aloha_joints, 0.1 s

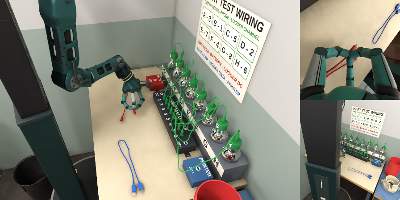R joints -25 -16 98 -35 -68 -165, 281 -33 52, -19 -53 -83, -96 -7 27, 1, tips 0 -10 136, 5 3 133, -9 5 136. Torso joints 815. Base. Camera -55 -745 797, 39 65 -65, 86 -51 1
[-0.442, -0.276, 1.711, -0.604, -1.179, -2.875, 0.01, 0.000, -0.010, 0.136, 0.005, 0.003, 0.133, -0.009, 0.005, 0.136, 0.815, 0.000, 0.000, 0.000]

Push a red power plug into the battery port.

[-0.478, -0.274, 1.808, -0.636, -1.253, -2.778, 0.00, 0.000, 0.003, 0.127, -0.008, -0.005, 0.123, 0.008, -0.005, 0.122, 0.815, 0.000, 0.000, 0.000]
